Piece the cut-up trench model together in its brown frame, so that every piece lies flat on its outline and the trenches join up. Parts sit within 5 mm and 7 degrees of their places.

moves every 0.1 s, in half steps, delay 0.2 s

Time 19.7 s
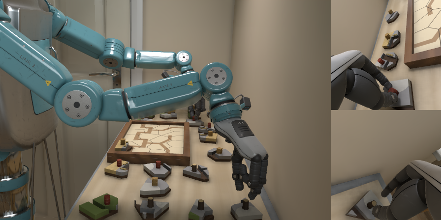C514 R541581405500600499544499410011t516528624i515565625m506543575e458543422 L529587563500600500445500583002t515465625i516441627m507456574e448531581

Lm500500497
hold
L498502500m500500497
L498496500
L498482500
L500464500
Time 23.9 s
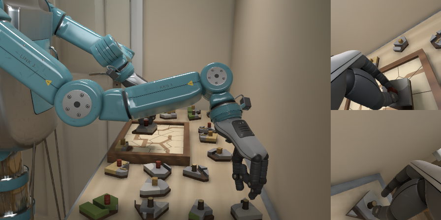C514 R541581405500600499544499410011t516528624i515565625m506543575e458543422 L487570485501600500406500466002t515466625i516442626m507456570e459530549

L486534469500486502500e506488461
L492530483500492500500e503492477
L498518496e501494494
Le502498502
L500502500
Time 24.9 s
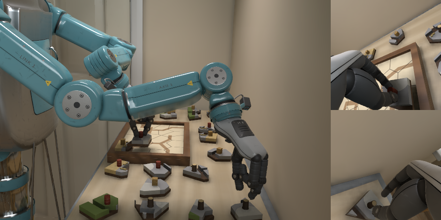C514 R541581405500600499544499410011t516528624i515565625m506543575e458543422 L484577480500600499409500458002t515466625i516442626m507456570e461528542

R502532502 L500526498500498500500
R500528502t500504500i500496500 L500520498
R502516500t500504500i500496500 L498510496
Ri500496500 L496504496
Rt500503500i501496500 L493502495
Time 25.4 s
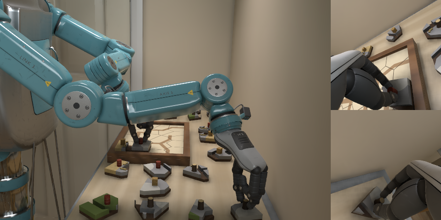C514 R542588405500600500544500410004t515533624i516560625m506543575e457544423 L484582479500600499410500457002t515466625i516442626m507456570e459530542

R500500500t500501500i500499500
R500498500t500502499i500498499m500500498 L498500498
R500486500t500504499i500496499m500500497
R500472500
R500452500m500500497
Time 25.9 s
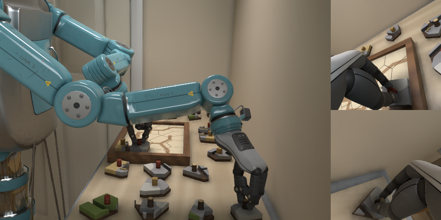C514 R542587405500600500544500410002t515534624i516559625m506544573e457544423 L483582479500600499410500457002t515466625i516442626m507456570e459531541

R500440500m500500497
R500448500
R500468500
R500486500
hold
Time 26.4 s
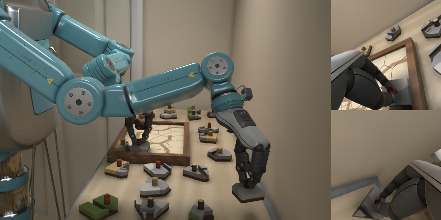C514 R542575405500600500544500410002t515534624i516558626m507544570e459542422 L483582479500600499410500457002t515466625i516442626m507456570e459530541

hold
R498490502500496502500 L500502500t500497499i500503499
R495482509500486500500 Lt500499500i500501500
R488478519500468500500e480522482 L500502500t500501500i500499500
R481480528500452500500e470532465 L500500500t500502500i500499500
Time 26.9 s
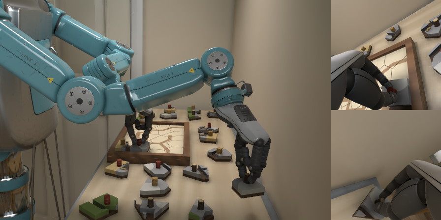C514 R542572406500600500547500412002t515534624i516558626m507544569e459542422 L483582479500600499410500457002t515466625i516442626m507456570e459531541

R478488535500440500500e464532446 L498488500t500502500i500498500
R474498539500432500500e460530446 L500472500t501503500i500498500
R473500541500430500500e461528456 L500460502t500505500i499494499m500500501
R473500541500430500500 L501458508i499494499m500500502e517466506
R475500541500428500500 L505472528500496500500m500501503e521456524
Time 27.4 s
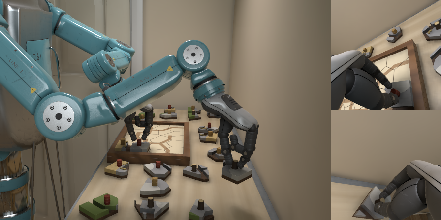C514 R536570415500600499586499449002t515534624i516558626m507544569e449550411 L483577479500600499410500457007t515470625i516439626m507456570e460528542

R477500541502428500500 L510488549500492500500i500498500m500500502e519452542
R475500541502430500500e481500458 L513498579500488500500m500500502e513450565
R475498541502430500500e485494457 L515500599500486500500e506456584
R474500539502430500500 L516500609500484502500e498456589
R475500541502430500500 L519500611500484502500t500499500m499500501e490462588
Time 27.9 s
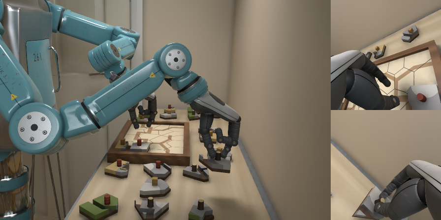C514 R529569426501600499599499513002t515534624i516558626m507544569e443552401 L486574495501600499413500450012t515472625i515434625m507456573e464516555

R475500541500430500500 L519500611500484500500
R474500539500430500500 L519500611502484500500
R474500539502430500500 L519500611502484500500
R475500541502430500500 L518500609500484500500e461482581
R477498541502430500500 L516500609500484502500e457480577
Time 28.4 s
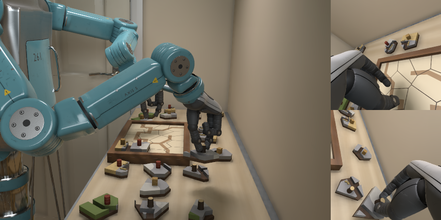C514 R522570437502600500571499570002t515534624i516558626m507544569e444549396 L491574524501600499422500438011t515471625i515434625m506456574e458511579

R475500541500430502500 L519500611502484502500e452482574
R474500539500430500500t502504499 L519500611502484500500e449484566
R475500541502428500500 L519500611500484500500
R475498541502428500500 L516500609500484500500
R475500541500430500500 L517502611502484500500
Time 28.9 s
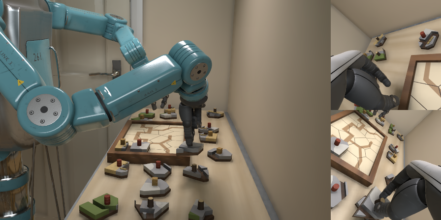C514 R515570448501600502514498599002t516534624i516558626m507544569e451544400 L495574554500600499432499427011t515471625i515434625m506456574e445506598

R475500541500430500500 L519500611502484500500
R475500541500430502500 L519500611500484500500
R475498541500430502500e539462542 L518500609500484500500
R475498541500430500500e538452534 L516500609500484500500
R475500541502430500500e536446536 L518500609502484498500
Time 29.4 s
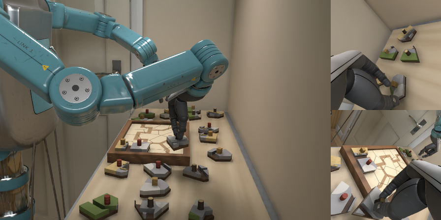C514 R508570459499600503451497587002t516534624i516558626m507544569e461536411 L500574583499600499443499418011t515471625i515434625m506456574e433504608

R475500541502430500500e534446546 L518506607502486498500
R475500541500430500500e530448555 L514526591500488500500
R475500541500430500500e525448562 L510540571500490500500
R477500541500432502500e518450568 L507534541502494500500
R476504539500436502500e512456571 L504518516
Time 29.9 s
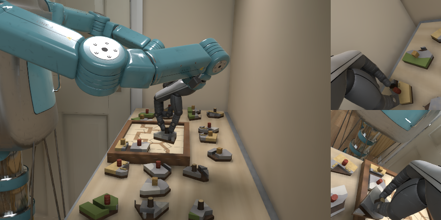C514 R501570470497600502408497539002t516534624i516558626m507544569e470522423 L504579609499600499454499411011t515471625i515434625m506456574e428505611

R481518530500448500500e503474562 L500508504
R486530520500462500500e496490551
R491532511500480500500e494500533
R496526504t500503499e498502516
R500516500500498500500
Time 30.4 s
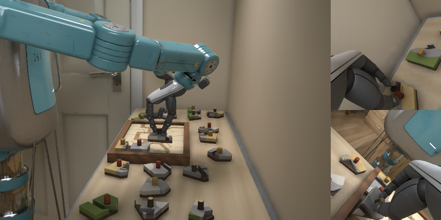C514 R497575477496600500400496499002t516534624i516558626m507544569e471516438 L505581611500600500455500411011t515471625i515434625m506456574e429506610

hold
hold
hold
R502500500502500500500 L500506500
R502500500502496500500 L500512500t500496500i500503500
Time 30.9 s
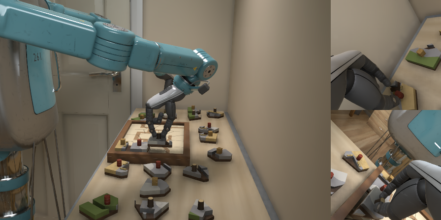C514 R497577477496600500400496498002t516534624i516558626m507544569e470516439 L505581611500600500455500411011t515471625i515434625m506456574e429506610

R502506498502496500500 L500524498t500493500i500505500
R500512498502496500500 L500532498i500505500
R500520498 L502528500t500494500i500506500
R500524500 L502516500t500494500i501506500
R500520500 Lt500498499i500502499
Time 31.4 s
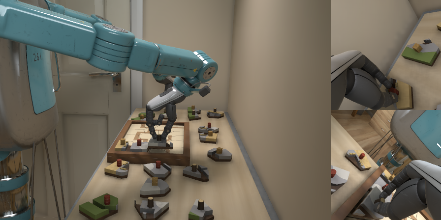C514 R497579477496600502400496495002t516534624i516558626m507544569e470517440 L505587611500600500455500411002t515465625i516439626m506456574e430508609

R498512498 Lt500495498i500504498m500500499
R496506496 Lm500500497
R496504496 L500500500
L500486500t501496499m500500497
R500500498 L500470500
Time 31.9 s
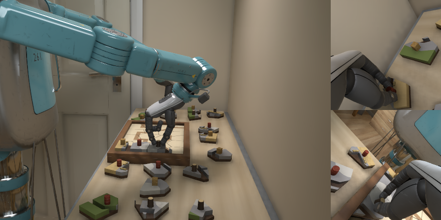C514 R496582476496600502400496495002t516534624i516558626m507544569e469519440 L505588611500600500455500411001t515464625i516440625m506456572e430509609

L500452502
L500442500
L500448500
L498468500
L500486500e498488502
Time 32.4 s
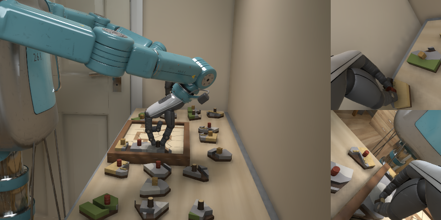C514 R496582476496600502400496495002t516534624i516558626m507544569e469519439 L505576611500600500455500411001t515464625i516440625m506456571e428505611

hold
hold
hold
Rt500502500i500498500 L497490492498502500500
R500502500t499500500i500500501 L496482480500510500500
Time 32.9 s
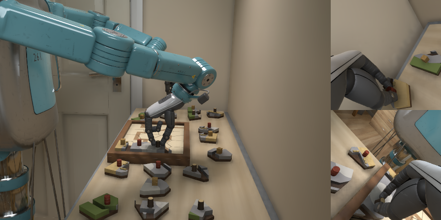C514 R496582476496600502400496495002t516534624i516558626m507544569e470519439 L505574611500600500455500411001t515464625i516440625m506456571e428503611

Rt500499500i500501500 L489476455500524500500
Rt500498500i500502500 L482478430500538500500
R500494500t501497500i500502499 L477486408500550498500
R500482500t500497500i499503500 L474496398498556500500
R500460500t500496500i499506500m500500502 L474500394498558500500e489498505
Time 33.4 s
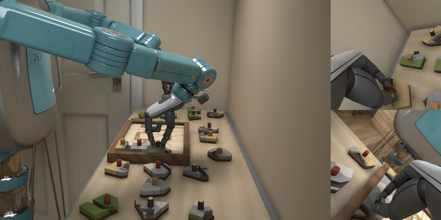C514 R496582476496600502400496495005t515532624i516560626m507544569e470519439 L502570596501600500433500426001t516464625i516440625m506456571e423502614

R500446498e513472476 L474500394498558500500e498494502
R501450490m500500502e513472470 L474500394500558500500
R501466476m500500502e510476463 L474500394500556500500
R502484445498500498500m500500502e509482437 L474500394498556502500
R501496419497500494500i500500499e506488413 L474500394498558502500
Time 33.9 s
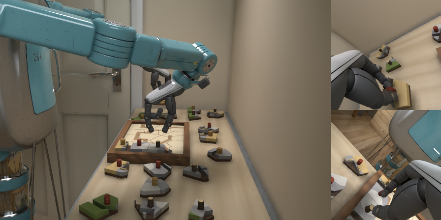C514 R496571474496600502400496495011t515528624i515565626m507544572e472513432 L494570568500600500405500470001t516464625i516440625m506456571e423501614

R501502417m500500502 L474500394498558500500
R500500432498500496500 L474500396498558500500
R501500460 L474500396498556500500
R500500484 L474500394500556500500e549500470
R500500496 L474500394500558500500e552496466
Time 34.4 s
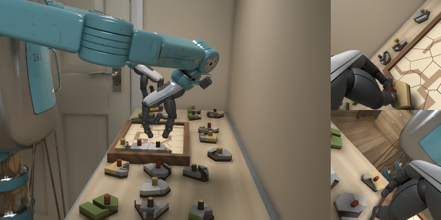C514 R496571456500600500400500495011t515528624i515565625m507544574e472511414 L487570540499600499403500523001t516464625i516440625m506456571e431503610

L474500396500558502500e554496462
L474500396498556502500e557496453
L474500396498556500500e560494445
L474500396498556500500t499496499m500500498
L477504402500554500500
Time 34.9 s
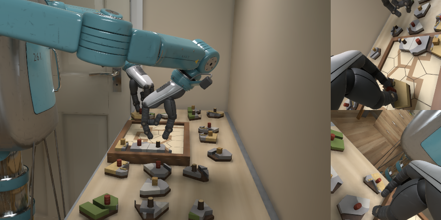C514 R496571456500600500400500495011t515528624i515565625m507544574e472511413 L480570512499600500428499569001t516464625i516440625m506456571e446502598

L481518424500542500500
L486532447498528500500
L493532473498514500500
L497524492500506500500
L500514500
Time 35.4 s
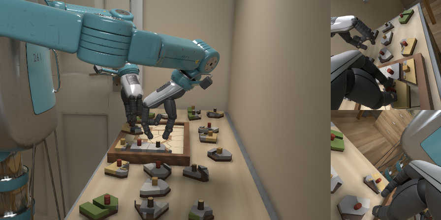C514 R496571456500600500400500495011t515528624i515565625m507544574e472511413 L475575494499600500455499589002t515464625i516440625m506456569e456504584

L500504500
hold
hold
L500500500498496500500
L500500500498492500500
L498504502500492500500
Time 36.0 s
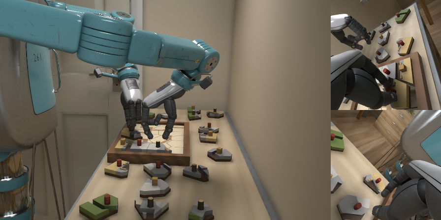C514 R496571456500600500400500495011t515528624i515565625m507544574e472511413 L475577494499600500455499589002t515464625i516440625m506456569e456505584

L498508502500492500500
L500516500
L500524500
L500524500
L500516498e502506496
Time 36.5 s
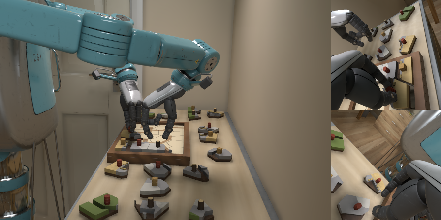C514 R496571456500600500400500495011t515528624i515565625m507544574e472511413 L475579494498600500450500586002t515464625i516440625m506456569e455509584

L497508494e503502494
L497502492t501496499i500503500e503502494
L495502494e502504496
L496500496e502502496
L498500496
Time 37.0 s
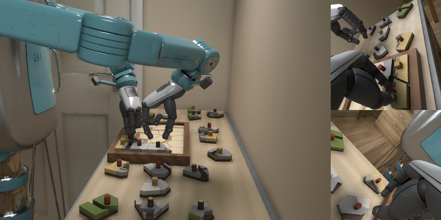C514 R496571456500600500400500495011t515528624i515565625m507544574e472511413 L475582493499600500450500586002t515464625i515440626m506456569e456510583

hold
hold
L500502500t501497499
Lt500499500i500501500
Lt500501500i500499500
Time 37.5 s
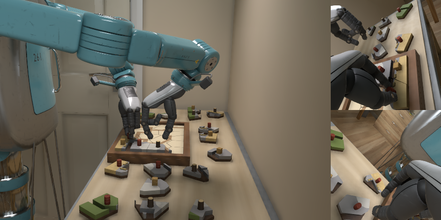C514 R496571456500600500400500495011t515528624i515565625m507544574e472511413 L474582493499600499450500586002t515465625i515440626m506456569e456510583

Lt500501500i500498500
L500496500t500502500i500498500
L500486500t500502500i499497500
L500464500t500506500i499494500m500500501
L500446502i499496500m500500502
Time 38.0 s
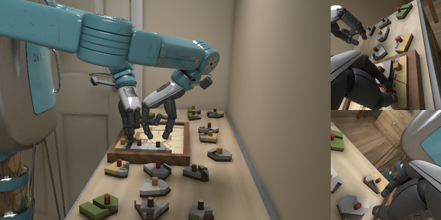C514 R496571456500600500400500495011t515528624i515565625m507544574e472511413 L474581493499600499450500586005t514467625i515438626m506456569e456510583

L501448506m500500502
L502462514m500500502
L507482541i500500499m500500502
L512494569500500498500m500500502e464476552
L512500583m500500502
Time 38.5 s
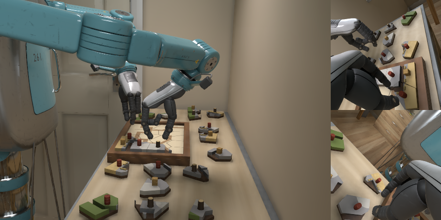C514 R496571456500600500400500495011t515528624i515565625m507544574e472511413 L475571497499600500450500586012t514472625i515435626m506456571e454502588

L513500581m500500502
L509500559
L506500534502500500500
hold
L500500504
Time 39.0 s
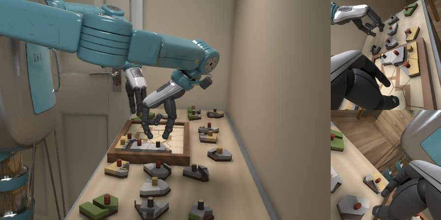C514 R496571456500600500400500495011t515528624i515565625m507544574e472511413 L478571514500600499450501586012t514472625i515435625m506456574e444498600

hold
hold
B500501499
B500504490
B499510474
B498516457
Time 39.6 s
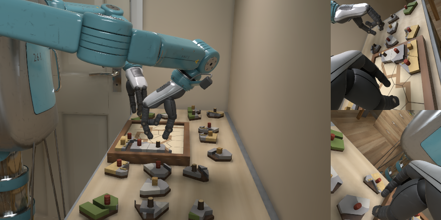C514 R496571455500600500400500495011t515528624i515565625m507544574e471511413 L478571514500600500450500587012t514472625i515435625m506456574e445498600

B498521445
L500500500 B499523439
B499523440
B499520447
B499515460
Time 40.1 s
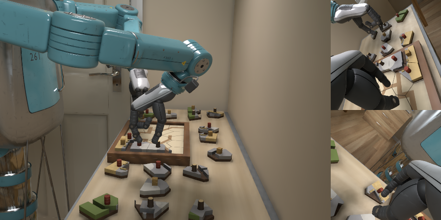C514 R488571445500600500401500514011t515528624i515565625m507544574e454511408 L481571506500600500467500594012t514472625i515435625m506456574e467498596

B499508478
hold
hold
hold
hold
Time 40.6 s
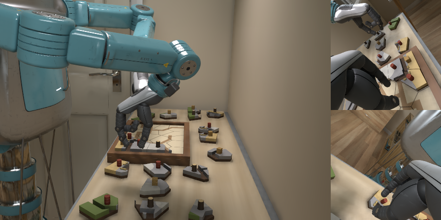C514 R483571440500600500403500524011t515528624i515565625m507544574e447511407 L482571502500600500477500597012t514472625i515435625m506456574e475498593

hold
R502500500500506500500
R506502501500516500500
R516506502500536500500
R525508505500556500500
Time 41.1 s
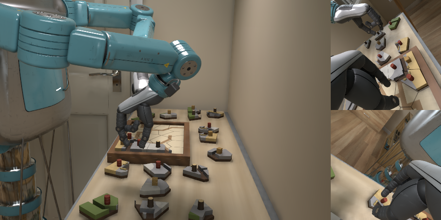C514 R483571440500600500404500529011t515528624i515565625m507544574e447512407 L482571502500600500477500597012t514472625i515435625m506456574e474498593

R531508507500572500500
R533508506500578500500
R533510506500580498500e482506468
R533510508500580498500
R535508506502582500500
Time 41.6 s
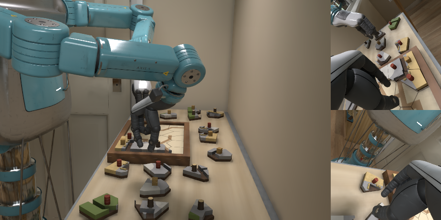C514 R491573442500600499440500580011t515528624i515565625m507544574e444514402 L482571502500600500477500597012t514472625i515435625m506456574e474498593

R535508506502582500500
R533510506500580498500
R533510508500580498500e472500463
R533510508502582498500e476494467
R535510508500582500500
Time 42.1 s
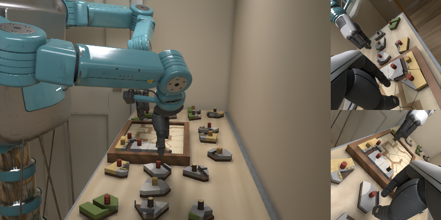C514 R500576444500600499511501599011t515528624i515565625m507544574e437517393 L482571502500600500477500597012t514472625i515435625m506456574e474498593

R533510508500580500500
R533508508500580498500
R533508508500580498500
R533508508502578500500e505508509
R533508508502578500500e510526521
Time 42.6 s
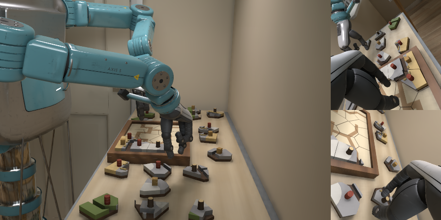C514 R510578446500600499575501566011t515528624i515565625m507544574e435514390 L482571502500600500477500597012t514472625i515435625m506456574e474498593

R533510506500580500500
R533510506500578498500
R531508507500572498500
R521506504498550500500
R510502503498528500500
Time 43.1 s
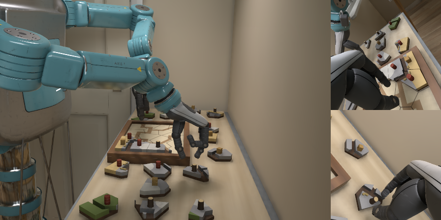C514 R518581448500600500600500503011t515528624i515565625m507544574e440520398 L482571502500600500477500597012t514472625i515435625m506456574e474498593

R504502500500512500500
R500502500500504500500
hold
R500500500
hold
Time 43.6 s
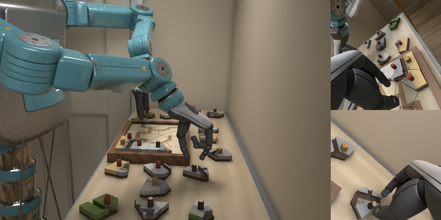C514 R520581448500600500599500489011t515528624i515565625m507544574e441521402 L482571502500600500477500597012t514472625i515435625m506456574e474498593

R500504500
R500510500t500503500i500499500
R500520500t500505500i500496500
R500530500t500505500
R500530500t500505500
R500524500t500505500i501496500
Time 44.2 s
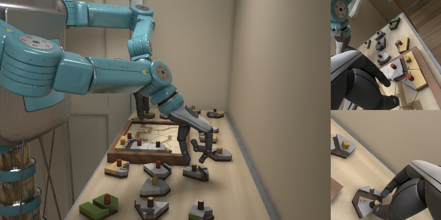C514 R520585448500600500599500489006t515532624i515562625m507544574e441523402 L482571502500600500477500597012t514472625i515435625m506456574e474498593

R500512500
Rt500505500i501496501
R500502500t500502499i500499499m500500499
Rt500503499i500498499m500500497
R500502500
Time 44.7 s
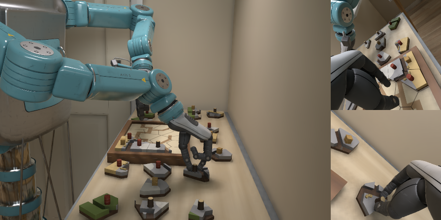C514 R520588448500600500599500490001t515536625i516560626m507544574e441525403 L482571502500600500477500597012t514472625i515435625m506456574e474498593

R500496500m500500497
R500482500m500500497e504484496
R500464500
R500448500
R500444500
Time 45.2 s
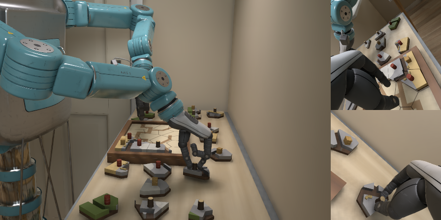C514 R520584448500600500599500490001t515536625i516560625m507544570e441522402 L482571502500600500477500597012t514472625i515435625m506456574e474498593

R502454500
R500474500
R500488500
hold
hold
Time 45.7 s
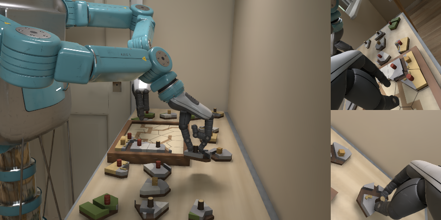C514 R520575448500600500599500490001t515536625i516560625m507544569e442518400 L482571502500600500477500597012t514472625i515435625m506456574e474498593

R495490507500502500500 L505500507500498500500
R486480518500504500500 L512500519500494500500
R468474540502508500500 L529502541500488500500
R451478562502514500500e510498515 L547502563500482500500
R438488578504520500500e515506528 L560502582500478500500
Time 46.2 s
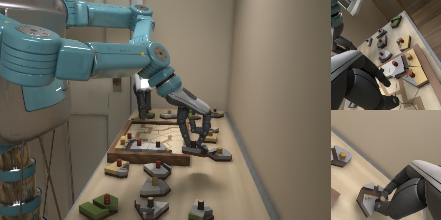C514 R516571452500600500599500486001t515536625i516560625m507544569e442518401 L485571506500600500472500596012t514472625i515435625m506456574e472497597

R431496584504522500500e517516540 L565502589500476500500
R430500589504520500500e518522552 L567504591500474500500
R430502589502520500500e517524562 L567504591500474500500
R429502587502522500500e516524571 L565502591502474500500
R429502587504522500500e513526577 L565502591502474500500
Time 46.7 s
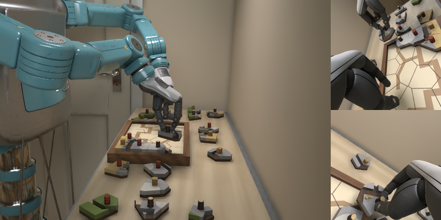C514 R499570474502600504595500468001t515536624i516560625m507544569e446522412 L502572529500600499452500588012t514472625i515435625m506456574e461496610

R433504582504520500500e509528579 L567504591500474500500
R440512573504518500500e503528576 L567504591500474498500
R458526553502512498500e496526555 L567502591500474498500
R477538531500506500500 L567502591502474500500
R491532511 L567504591502474500500
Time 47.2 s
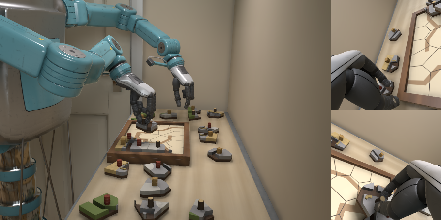C514 R483573494504600506588499453001t515536624i516560625m507544569e448529431 L520572553500600499432501574012t514472625i515435625m506456574e455496616

R498518502 L567504591500472500500
L567502591500472500500
L565502591502474500500
L565504591502474500500e520508484
L567506589502474498500e528510477
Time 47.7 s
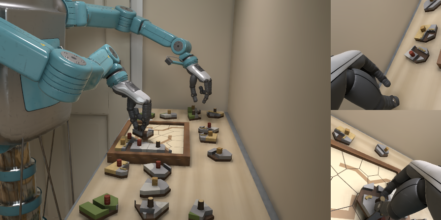C514 R481577496503600506588500452001t515536624i516560625m507544569e447531433 L537573578499600500416500555012t514472625i515435625m506456574e456499615

L564518583502476498500e535520468
Rt501503499i500497499 L555532574500478500500
L536536552500486500500
L519532528502492498500
L507518511
